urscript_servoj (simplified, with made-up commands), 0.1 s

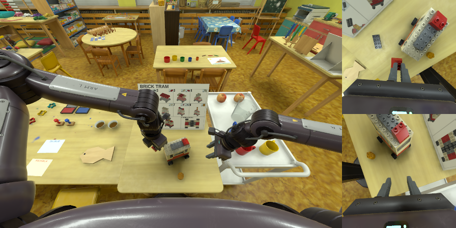R joints 103 74 -124 132 -53 -4 -112, 349 -193 115, 9 33 -94, 96 -27 0, 43. L joints 106 25 -112 121 -70 5 -39, 364 66 150, 0 0 -100, -68 -74 0, 9. Torso joints 701. Base. Head -1 50. Camera 132 -2 667, 64 -1 -77, -1 -100 0
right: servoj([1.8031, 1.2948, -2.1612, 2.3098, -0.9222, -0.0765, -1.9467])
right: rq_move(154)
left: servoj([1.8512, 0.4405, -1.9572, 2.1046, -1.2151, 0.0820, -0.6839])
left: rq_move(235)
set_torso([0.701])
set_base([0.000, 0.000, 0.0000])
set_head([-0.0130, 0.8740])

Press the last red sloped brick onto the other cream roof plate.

right: servoj([1.8029, 1.2939, -2.1611, 2.3090, -0.9215, -0.0767, -1.9470])
left: servoj([1.9138, 0.3840, -1.9417, 2.0896, -1.2088, 0.1566, -0.3510])
left: rq_move(255)
set_base([0.000, 0.000, -0.0003])
